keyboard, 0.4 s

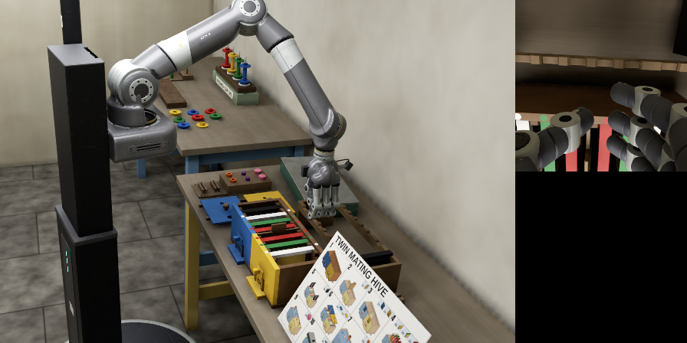R 236 880 1563, -1 100 0, 35 0 -94, 14, tips 0 -20 176, 30 18 178, 0 17 178, -30 18 178. Base. Camera 1083, 3 44 90, 100 -6 0

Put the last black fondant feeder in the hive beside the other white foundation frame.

> d78 f1 s54
